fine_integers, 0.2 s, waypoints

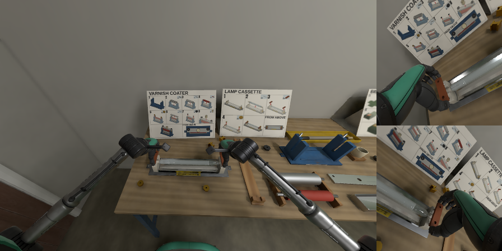R 457 -152 95, 2 -2 -100, 100 1 2, 67, tips 15 6 125, 21 88 125, 4 88 126, -13 82 122, -27 84 109. L 456 174 96, -1 0 -100, -100 -1 1, 67, tips 15 -6 125, 21 -88 125, 4 -89 125, -13 -83 121, -28 -84 109. Base. Camera 100 3 600, 76 2 -65, 3 -100 0
45739,-15151,9532,21928,22107,82,6736,1512,573,12457,2125,8788,12541,401,8831,12554,-1275,8249,12167,-2742,8433,10919,45584,17366,9570,22285,-22038,-59,6734,1504,-603,12463,2130,-8806,12531,395,-8868,12507,-1283,-8266,12139,-2782,-8416,10882,0,0,0

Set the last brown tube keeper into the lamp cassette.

45751,-15150,9001,21930,22109,86,5257,1582,2037,12434,2107,7923,12542,408,8222,12517,-1278,8232,12166,-2749,8483,10915,45595,17367,9138,22289,-22038,-63,5244,1573,-2060,12434,2106,-7900,12533,395,-8309,12474,-1286,-8249,12137,-2782,-8480,10965,1,4,0
